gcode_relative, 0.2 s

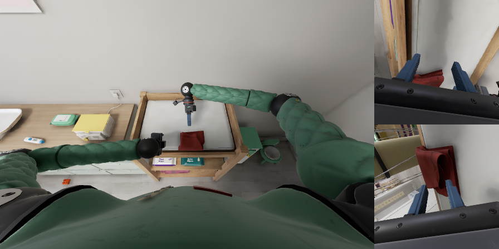R 584 -13 994, -71 -4 -70, 70 3 -71, 37. L 456 152 995, 55 -5 -83, 83 -5 55, 65. Base. Head 0 56. Camera 135 2 1657, 55 0 -83, 0 -100 0

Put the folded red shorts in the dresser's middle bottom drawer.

T2 G91 G1 X-6.7 Y-22.5 Z-5.1 A0.1 B-4.2 C-1.8 S64.5
